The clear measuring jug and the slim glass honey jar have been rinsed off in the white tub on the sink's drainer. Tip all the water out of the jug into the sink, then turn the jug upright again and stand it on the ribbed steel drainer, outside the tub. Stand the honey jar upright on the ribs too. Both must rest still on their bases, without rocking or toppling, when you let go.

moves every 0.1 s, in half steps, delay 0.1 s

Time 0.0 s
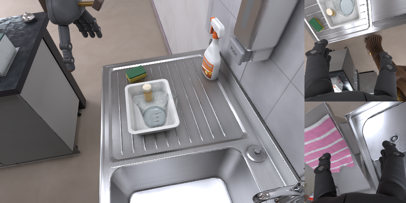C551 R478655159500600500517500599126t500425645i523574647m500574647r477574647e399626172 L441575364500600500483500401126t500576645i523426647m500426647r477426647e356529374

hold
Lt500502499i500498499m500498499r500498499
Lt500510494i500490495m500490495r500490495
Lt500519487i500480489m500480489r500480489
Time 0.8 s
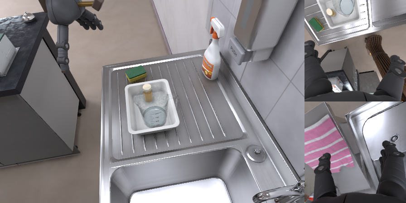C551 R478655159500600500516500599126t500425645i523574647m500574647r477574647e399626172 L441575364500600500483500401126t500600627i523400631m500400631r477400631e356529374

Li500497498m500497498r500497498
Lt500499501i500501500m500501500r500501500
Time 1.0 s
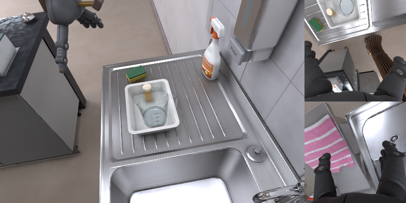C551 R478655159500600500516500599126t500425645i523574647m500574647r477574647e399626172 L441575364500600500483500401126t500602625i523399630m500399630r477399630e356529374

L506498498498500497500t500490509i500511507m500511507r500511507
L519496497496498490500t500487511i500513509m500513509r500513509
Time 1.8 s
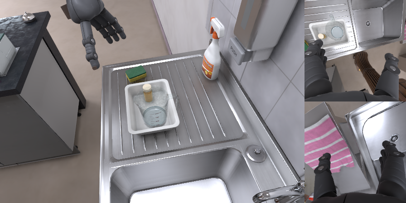C551 R478655159500600500516500599126t500425645i523574647m500574647r477574647e399626172 L465575358534588467489468406126t500586639i523418642m500418642r477418642e360537379

L585536481417474470500t500497502i500501501m500501501r500501501
L578534488409470477500t500494503i500504502m500504502r500504502
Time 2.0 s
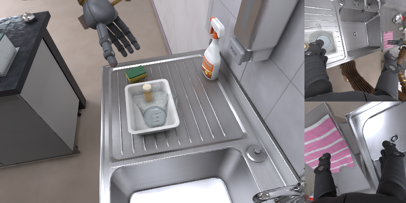C551 R478655159500600500516500599126t500425645i523574647m500574647r477574647e399626172 L474579355547570446493442419126t500582641i523420643m500420643r477420643e362550384

L562532494403474489500t500487505i500508503m500508503r500508503
L542534492399480498500t500501500i500499500m500499500r500499500
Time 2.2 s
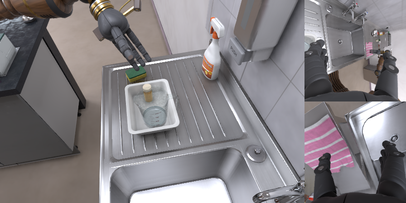C551 R478655159500600500516500599126t500425645i523574647m500574647r477574647e399626172 L482582354556545430497417444126t500579642i523422644m500422644r477422644e364563387

L525532491408486504500e504624510
Re498498501 L510528494419492507500i500495498m500495498r500495498e502594503
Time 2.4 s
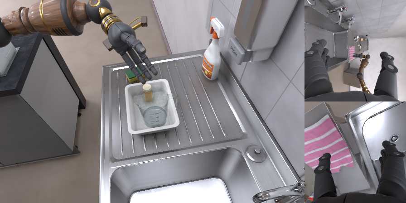C551 R478655159500600500516500599126t500425645i523574647m500574647r477574647e399626172 L485585353560519422501403477126t500579643i523421644m500421644r477421644e365577388

L502526496426496507500
L497528495420498508500
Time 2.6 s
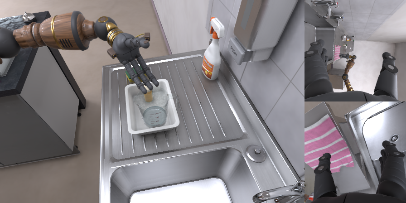C551 R478655159500600500516500599126t500425645i523574647m500574647r477574647e399626172 L485588352561498420504400505126t500582641i523419643m500419643r477419643e365586388

L492528491408502509500
L486530492401504508500
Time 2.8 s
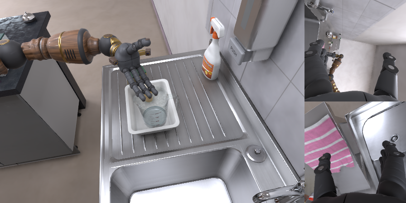C551 R478655159500600500516500599126t500425645i523574647m500574647r477574647e399626172 L485590351561474425508408539126t500583641i523419643m500419643r477419643e364599386

L482528495399506510500
L483518504400510511500
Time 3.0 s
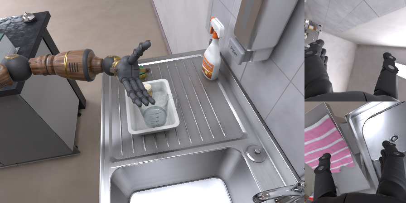C551 R479655159500600500516500599126t500425645i523574647m500574647r477574647e399626172 L483593351561450439512430570126t500583641i523419643m500419643r477419643e362611383

L483504514404514514500
L485494524410520515500
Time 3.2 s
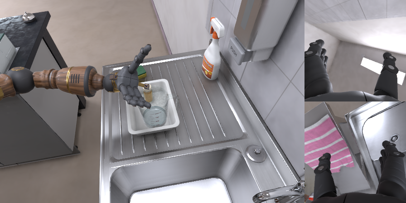C551 R478655159500600500516500599126t500425645i523574647m500574647r477574647e399626172 L481594353562434457520461590126t500583641i523419643m500419643r477419643e360620379

L490488533413526515500
L494488539413530515500
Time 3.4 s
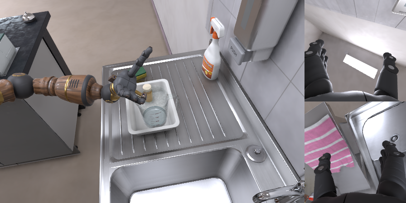C551 R478655159500600500516500599126t500425645i523574647m500574647r477574647e399626172 L480592357563426475530493595126t500583641i523419643m500419643r477419643e359623378

L498494542413534515500
L501504542409538513500
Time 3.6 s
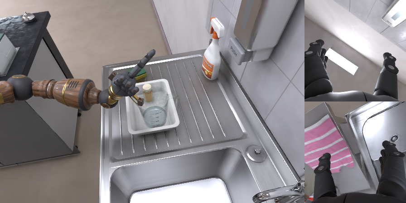C551 R478655159500600500516500599126t500425645i523574647m500574647r477574647e399626172 L480592362565425492542526587126t500583641i523419643m500419643r477419643e358623378

L501514539408538511500
L502524537408536509500
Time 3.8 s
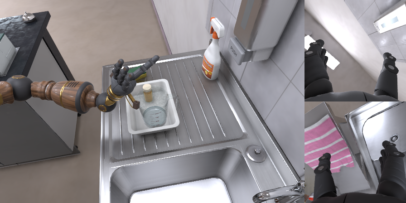C551 R478655159500600500516500599126t500425645i523574647m500574647r477574647e399626172 L480593367569428508551556565126t500583641i523419643m500419643r477419643e357624378

L503534534407534507500
L499544532407532502500
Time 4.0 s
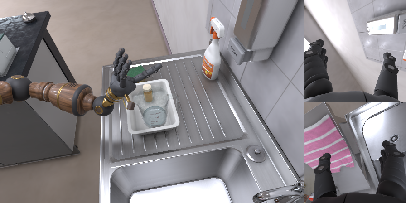C551 R478655159500600500516500599126t500425645i523574647m500574647r477574647e399626172 L481597371573436522556576534126t500583641i523419643m500419643r477419643e355624378

L495548529405526499500
L493554523404522497500
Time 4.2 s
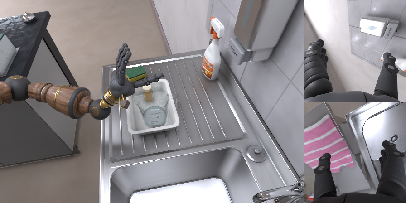C551 R478655159500600500516500599126t500425645i523574647m500574647r477574647e399626172 L481603374576446536558582499126t500583641i523419643m500419643r477419643e354624378

L492558517405518496500
L491562508409512494500
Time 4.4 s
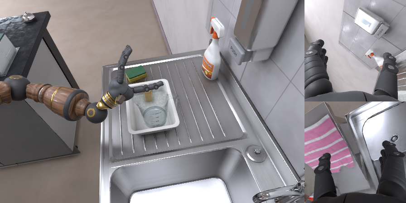C551 R478655159500600500516500599126t500425645i523574647m500574647r477574647e399626172 L480610377579461547557575466126t500583641i523419643m500419643r477419643e354624378

L489562498410510493500
L486558490416506492500
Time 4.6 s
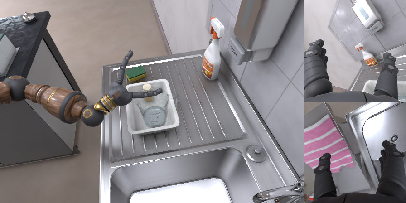C551 R478655159500600500516500599126t500425645i523574647m500574647r477574647e399626172 L479617377580476555557557441126t500583641i523419643m500419643r477419643e353624378

L485552484424504492500
L484544482432500494500
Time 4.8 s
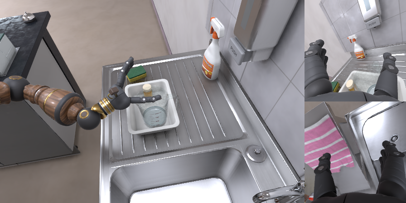C551 R478655159500600500516500599126t500425645i523574647m500574647r477574647e399626172 L477623375581491558558535426126t500583641i523419643m500419643r477419643e353624378

L483538485442496494500
L483530487455494496500
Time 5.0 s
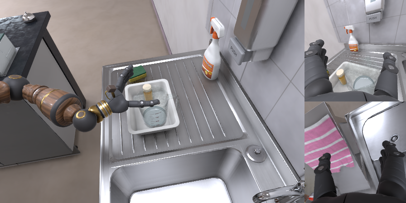C551 R478655159500600500516500599126t500425645i523574647m500574647r477574647e399626172 L475628373580502560559516421126t500583641i523419643m500419643r477419643e353624378

L484524489466494498500
L488516493478494500500
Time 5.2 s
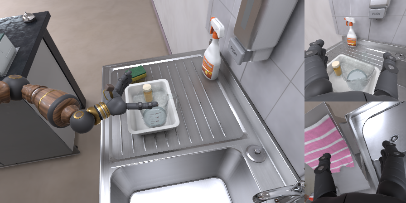C551 R478655159500600500516500599126t500425645i523574647m500574647r477574647e399626172 L473631372579510561561505421126t500583641i523419643m500419643r477419643e353623379

L493510497488496500500
L496504498493498500500
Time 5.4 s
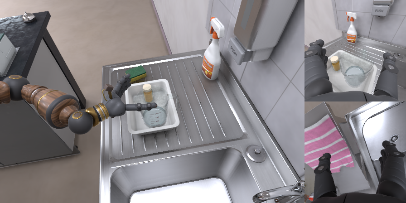C551 R478655159500600500516500599126t500425645i523574647m500574647r477574647e399626172 L473632372578513562562501422126t500583641i523419643m500419643r477419643e353624378

hold
hold
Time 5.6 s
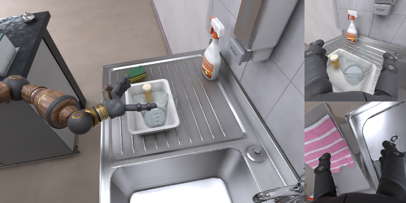C551 R478655159500600500516500599126t500425645i523574647m500574647r477574647e399626172 L472632371577514562563500422126t500583641i523419643m500419643r477419643e353624378

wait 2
L500508500500504500500
L501520502500506500500
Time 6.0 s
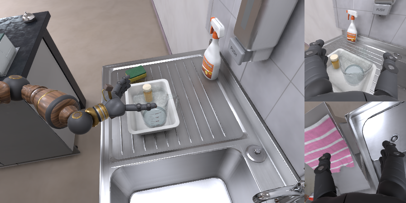C551 R478655159500600500516500599126t500425645i523574647m500574647r477574647e399626172 L473633371578514562562500422126t500583641i523419643m500419643r477419643e353623379

L502538503500510500500
L503554505500514500500
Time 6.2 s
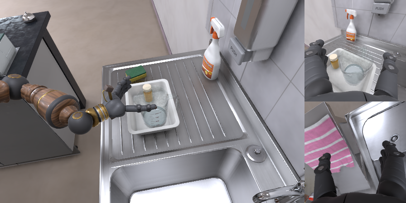C551 R478655159500600500516500599126t500425645i523574647m500574647r477574647e399626172 L473636372579514559560500420126t500583641i523419643m500419643r477419643e351623379

L507562507500518500500
L513564509500516500500
